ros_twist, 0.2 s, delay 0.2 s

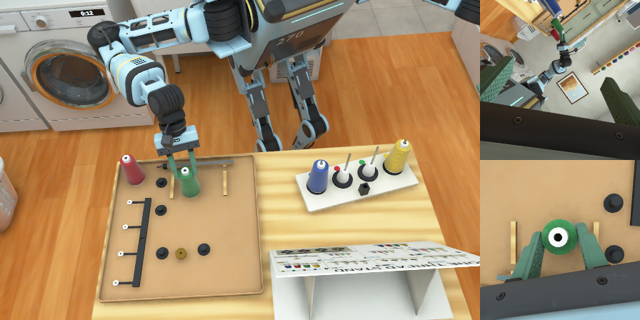R 349 -515 102, 49 -11 -87, -20 -98 1, 41. L 616 184 317, -27 -89 -38, 50 -46 73, 110. Base. Camera 954 -587 1008, -52 20 -83, 44 89 -6

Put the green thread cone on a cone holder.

right_twist: {linear: {x: 0.000, y: -0.002, z: 0.065}, angular: {x: 0.00, y: 0.00, z: 0.00}}
right_gripper: {position: 0.031}
left_twist: {linear: {x: 0.000, y: 0.000, z: 0.000}, angular: {x: 0.00, y: 0.00, z: 0.00}}
left_gripper: {position: 0.110}
cmd_vel: {linear: {x: 0.000, y: 0.000}, angular: {z: 0.00}}
